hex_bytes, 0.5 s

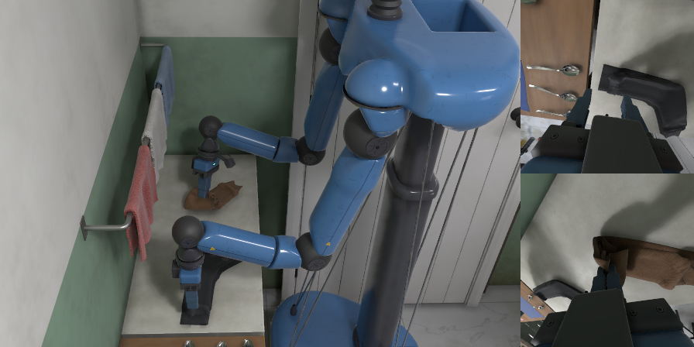R -163 1164 1381, -12 95 -29, 36 32 88, 7. L -152 1129 935, 0 100 0, -3 0 100, 55. Base. Camera 2014, 1 62 79, 100 -2 0

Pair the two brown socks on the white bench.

7B695D7F2BC88FD9E2EF18008008008008008006A0800800800
